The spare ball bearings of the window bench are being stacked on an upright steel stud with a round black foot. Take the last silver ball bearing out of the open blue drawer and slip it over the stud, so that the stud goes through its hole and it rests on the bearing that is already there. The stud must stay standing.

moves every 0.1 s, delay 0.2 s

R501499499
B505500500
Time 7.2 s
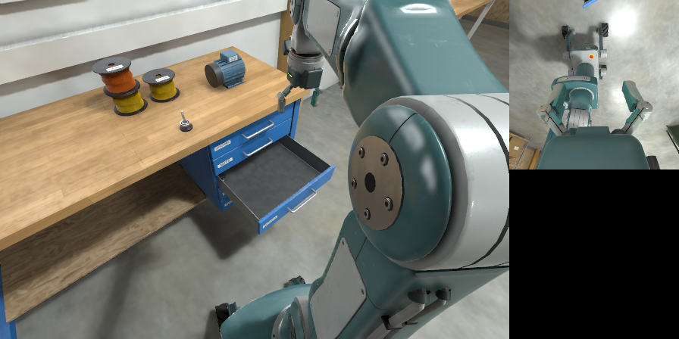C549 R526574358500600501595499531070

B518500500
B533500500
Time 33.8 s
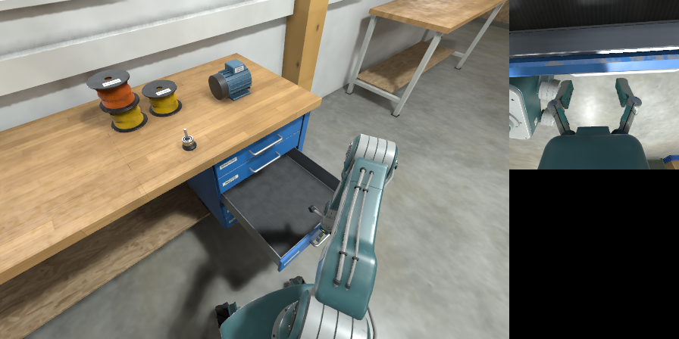C549 R572734359500600500577500563055

R496498504
R493498508
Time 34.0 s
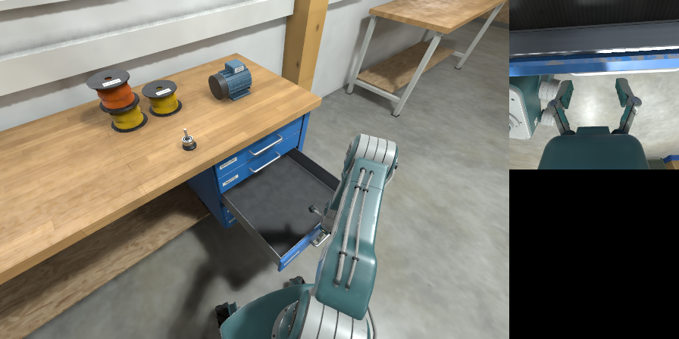C549 R572734359500600500577500563055

R492499508
R493499507
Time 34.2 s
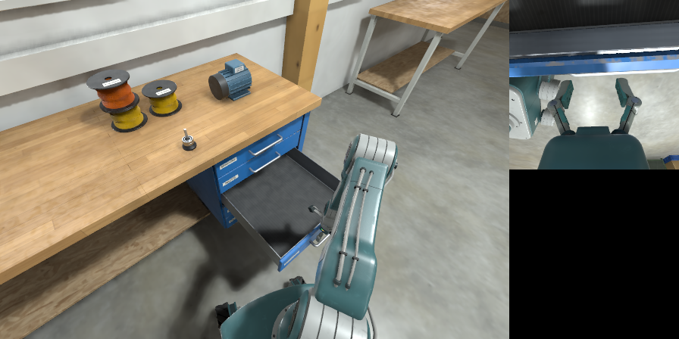C549 R571734360500600500577500563055

R493498507
R492498509
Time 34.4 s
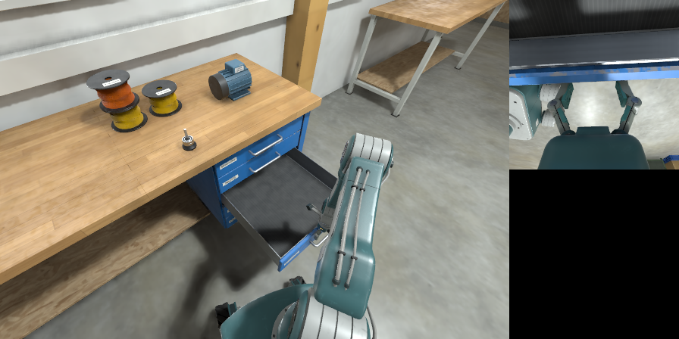C549 R569734362500600500577500563055

R489498513
R487498516
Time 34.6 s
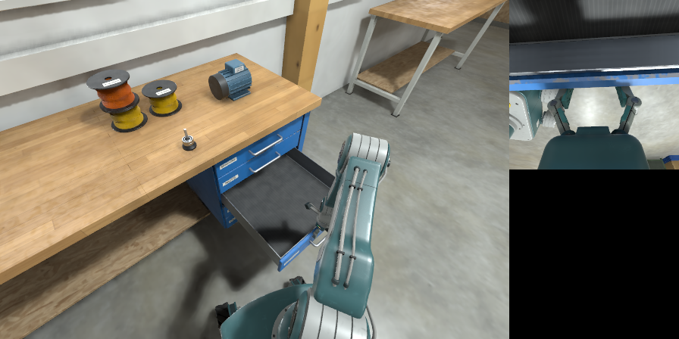C549 R568734363500600500577500563055

R485498518
R484498519
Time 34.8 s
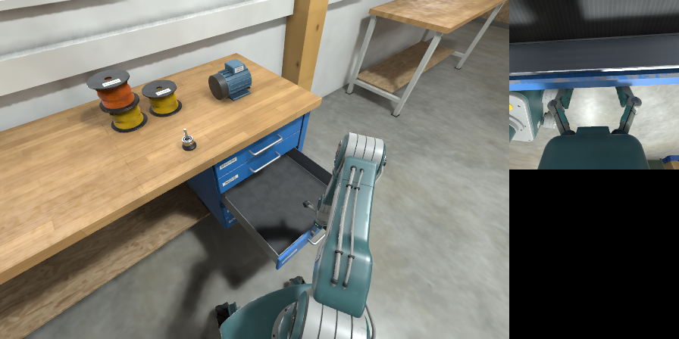C548 R567732369500600500577500564055

R485498518
R488498515
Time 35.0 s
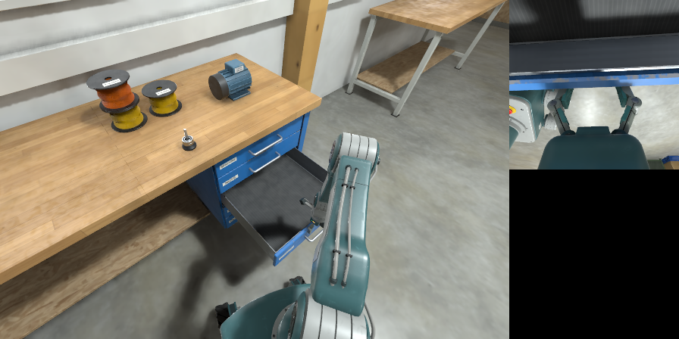C548 R564732373500600500577500564055

R491498511
R494498507
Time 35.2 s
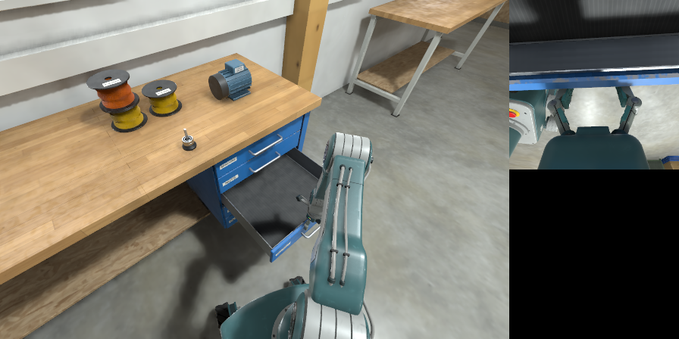C549 R559734374500600500577500564055

R496498504
hold
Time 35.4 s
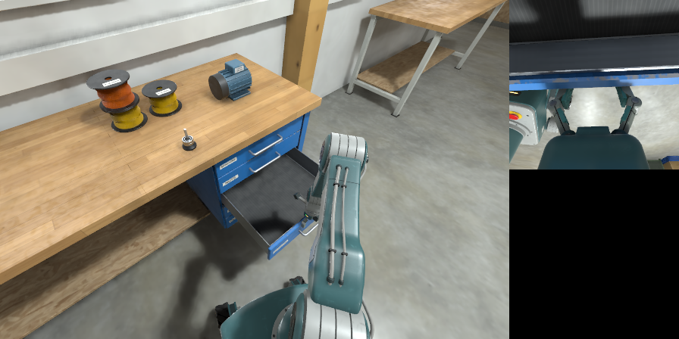C549 R558734376500600500577500564055

hold
hold
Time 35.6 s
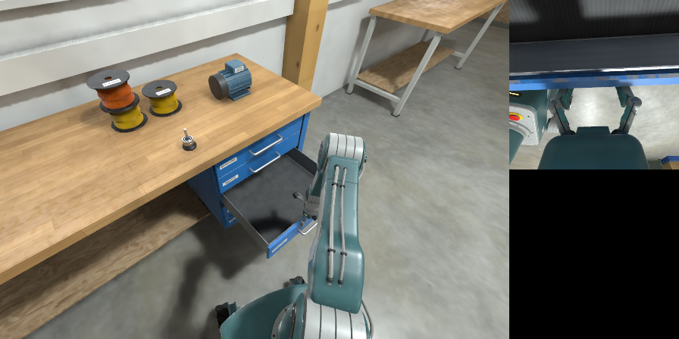C549 R557734377500600500577500564055

R503494496
R507489492
R509481489
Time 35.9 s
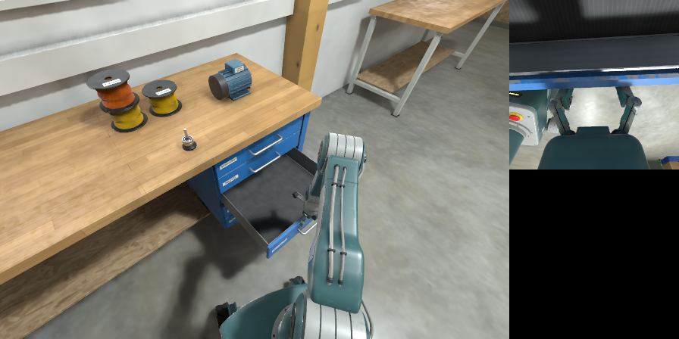C549 R557734377500600500577500564055

R509473488
R507465491
